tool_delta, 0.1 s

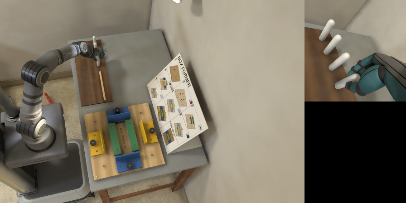R -187 1307 967, 0 100 0, 74 0 67, 10, tips 13 27 104, 21 49 105, 5 50 105. Base. Camera 1375, 8 88 47, 100 -9 0

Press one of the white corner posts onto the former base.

R489497461500500500490t501515495i498493497m499493496 B500500500
